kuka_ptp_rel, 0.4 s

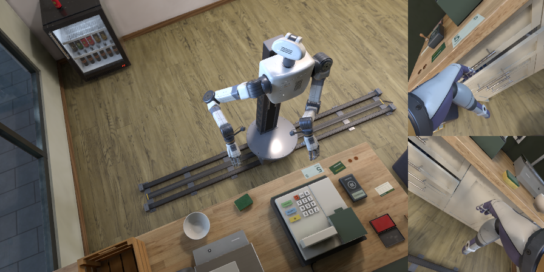R joints -46 41 51 132 62 -69 0, 315 -463 873, 0 0 -100, 100 0 0, 96, tips 15 -12 123, 21 106 124, 4 106 125, -13 107 122, -28 104 102. L joints 15 -5 -43 115 -19 -101 36, 451 -29 838, 0 0 -100, -100 0 0, 96, tips 15 12 123, 21 -106 124, 4 -106 125, -13 -107 122, -28 -104 102. Torso joints 670. Base. Camera 1022 -722 2579, -48 6 -87, 35 93 -13

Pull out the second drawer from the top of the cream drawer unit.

R: PTP_REL {A1 -0.02, A2 -0.02, A3 0.03, A4 0.06, A5 -0.01, A6 -0.02, A7 0.02}
L: PTP_REL {A1 -0.02, A2 0.02, A3 0.00, A4 0.06, A5 0.01, A6 -0.01, A7 0.00}
SET_base({forward 0.0, left -32.0, turn_left 0.00})
